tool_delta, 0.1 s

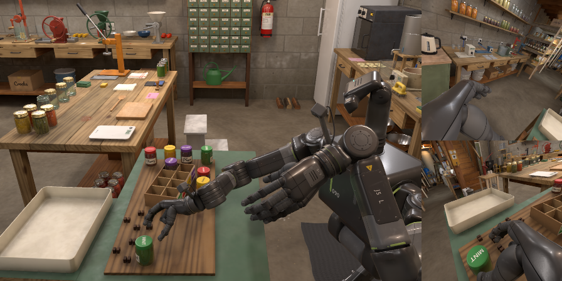R -180 747 902, -57 71 -42, -60 0 80, 68, tips 15 5 125, 24 88 125, 6 88 125, -10 40 66, -21 39 59. L 100 426 636, -73 59 34, 46 5 89, 96, tips 15 12 123, 21 -106 124, 4 -106 125, -13 -107 122, -28 -104 102. Base. Camera 871, 0 43 90, 100 0 0

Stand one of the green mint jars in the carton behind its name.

R500501511500500500501t500500500i500500500m500500500r500500500l500500500 L500500500500500500500 B500500500
